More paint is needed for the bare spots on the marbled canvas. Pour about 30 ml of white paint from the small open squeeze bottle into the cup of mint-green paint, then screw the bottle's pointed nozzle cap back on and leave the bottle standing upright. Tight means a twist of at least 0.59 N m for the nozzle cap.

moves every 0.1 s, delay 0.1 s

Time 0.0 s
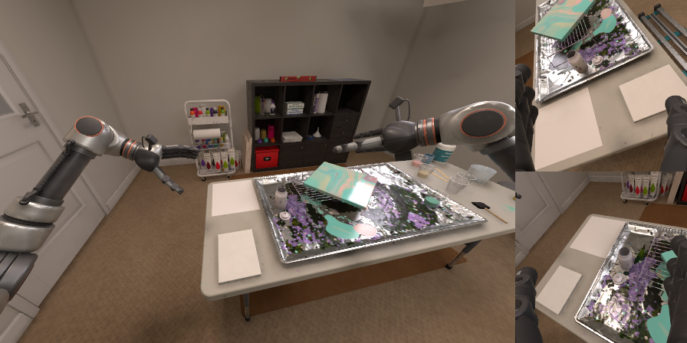C532 R569550366436547561574516565126t500425645i523574647m500574647r477574647e649573280 L441574372585551512489540409126t500576645i523426647m500426647r477426647e377581289

hold
B500496500
B500486500
B500473500
B500461500
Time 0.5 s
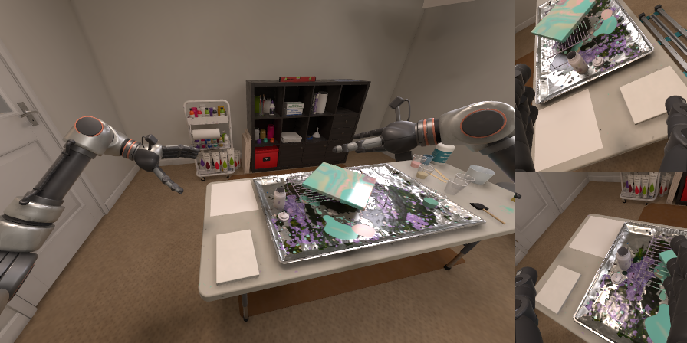C532 R569550366437547562575516565126t500425645i523574647m500574647r477574647e650573280 L441574372585550512489541409126t500576645i523426647m500426647r477426647e378581289

B501451500
B501443501
B500439501
B500438500
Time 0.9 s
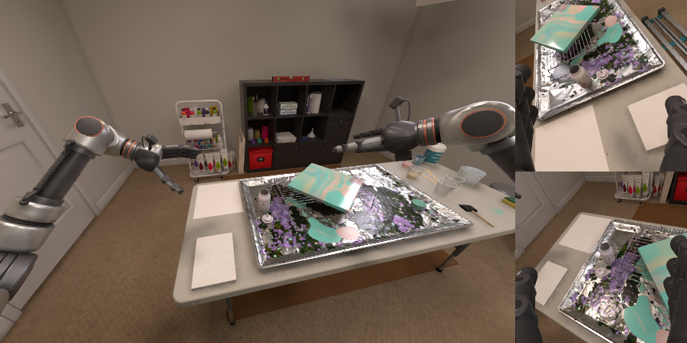C532 R569550366436547561574516565126t500425645i523574647m500574647r477574647e649573279 L441574372585551512489540409126t500576645i523426647m500426647r477426647e377581289

B500441500
B500446500
B500454500
B501465500
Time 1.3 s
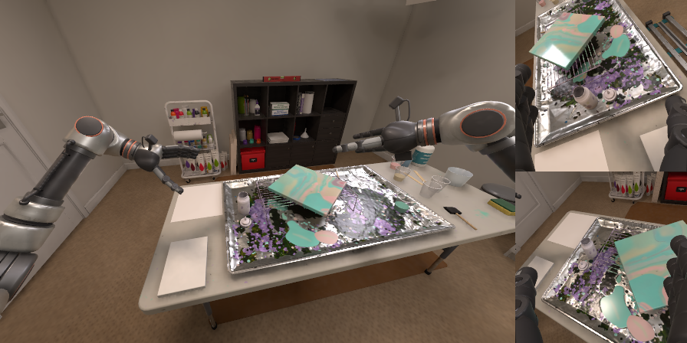C532 R569550366436546561574516565126t500425645i523574647m500574647r477574647e648573279 L441574372585551512488540409126t500576645i523426647m500426647r477426647e377581289

B501478501
B499491500
hold
hold
